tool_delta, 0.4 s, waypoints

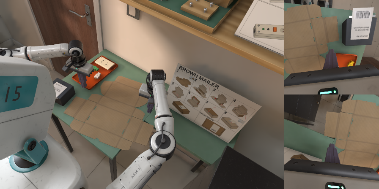R 118 857 566, 0 100 0, -93 0 36, 0. L -249 857 711, 0 100 0, -93 0 36, 0. Base. Camera 955, 7 79 61, 100 -9 0

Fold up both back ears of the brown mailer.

R497505534500500500500 L500497535500500500500 B500500500
